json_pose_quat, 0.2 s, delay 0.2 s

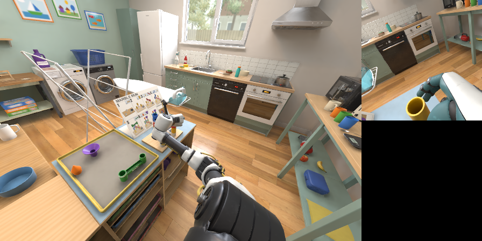R 462 -653 976, 64 -53 -56, -64 -76 -1, 49, tips 15 15 124, 24 78 126, 6 78 125, -10 41 60, -22 40 55. Base. Head -57 31. Camera 75 -81 1419, 42 -72 -56, -84 -54 6
{"arm": {"position": [0.462, -0.653, 0.976], "rotation": [0.159, 0.829, -0.304, 0.442], "gripper": 0.049, "thumb": [0.015, 0.015, 0.124], "index": [0.024, 0.078, 0.126], "middle": [0.006, 0.078, 0.125], "ring": [-0.010, 0.041, 0.060], "little": [-0.022, 0.040, 0.055]}, "base": [0.000, 0.000, 0.000], "head": [-1.001, 0.549]}

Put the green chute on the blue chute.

{"arm": {"position": [0.462, -0.643, 1.003], "gripper": 0.048, "ring": [-0.010, 0.042, 0.064], "little": [-0.021, 0.039, 0.059]}}
